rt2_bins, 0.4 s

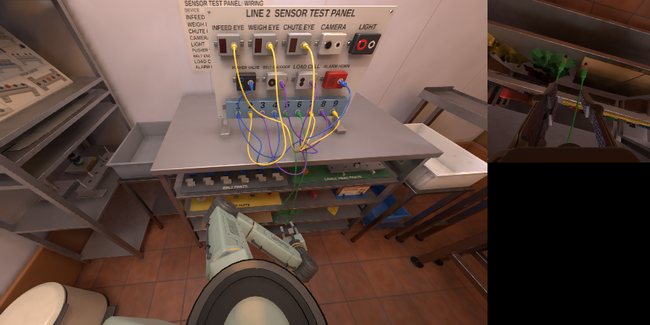R 618 -145 490, 81 14 -57, -33 91 -25, 40. Base. Head 10 45. Camera 236 14 1312, 70 12 -71, 17 -99 0

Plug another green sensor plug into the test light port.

0 123 102 99 184 90 116 171 128 128 128 128 128
